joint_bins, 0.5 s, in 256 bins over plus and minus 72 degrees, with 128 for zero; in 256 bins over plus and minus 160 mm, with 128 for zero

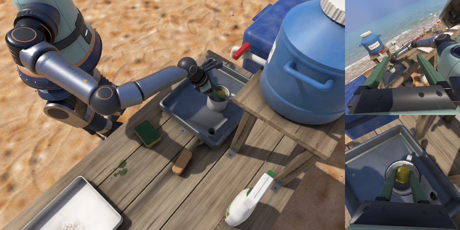R joints 73 38 -82 73 -123 52 37, 666 -239 64, 60 7 -80, 11 -99 -1, 36. L joints 83 46 -3 126 -61 82 9, 253 113 539, 26 -93 -25, -95 -20 -23, 80. Torso joints 349. Camera 478 -797 807, -1 54 -84, 100 -5 -4

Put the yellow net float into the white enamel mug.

128 127 128 127 130 128 126 161 128 128 128 128 128 128 128 255 128
